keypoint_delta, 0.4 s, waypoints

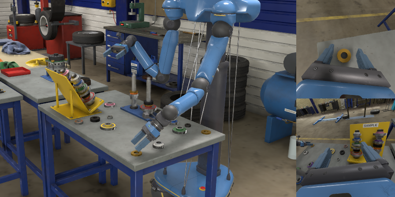R -229 471 2423, -54 31 -78, -82 0 57, 94. L -48 765 1708, -72 67 -20, -27 0 96, 71. Base. Camera 815, 0 30 95, 100 -1 0

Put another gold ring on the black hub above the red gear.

R500500500 L500530501 B500500500
